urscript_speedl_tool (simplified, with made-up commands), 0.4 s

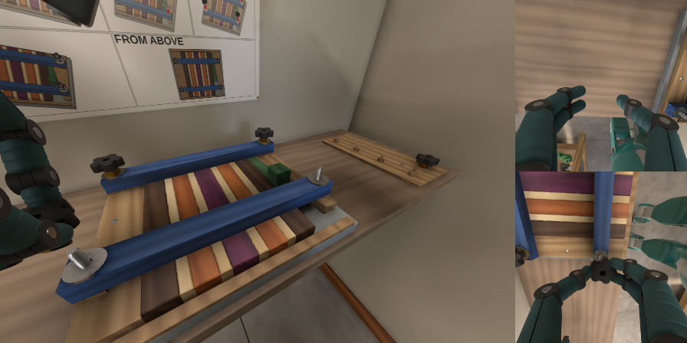R -148 87 78, -1 100 0, 55 0 -83, 21, tips 0 -19 145, 12 19 146, -12 19 146. L -352 79 45, 0 100 2, 89 -1 46, 44, tips 0 31 145, 12 -30 146, -12 -30 146. Base. Head -22 33. Camera 210, 0 55 84, 100 0 0

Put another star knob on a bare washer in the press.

right: speedl(in_tool([0.002, -0.008, 0.037, -0.02, -0.04, 0.00]), a=5)
right: rq_move(243)
right: set_thumb([0.000, 0.000, 0.000])
right: set_index([0.000, 0.000, 0.000])
right: set_middle([0.000, 0.000, 0.000])
left: speedl(in_tool([0.000, 0.000, 0.000, 0.00, 0.00, 0.00]), a=5)
left: rq_move(166)
left: set_thumb([0.000, 0.000, 0.000])
left: set_index([0.000, 0.000, 0.000])
left: set_middle([0.000, 0.000, 0.000])
set_base([0.000, 0.000, 0.000])
set_head([0.00, 0.00])
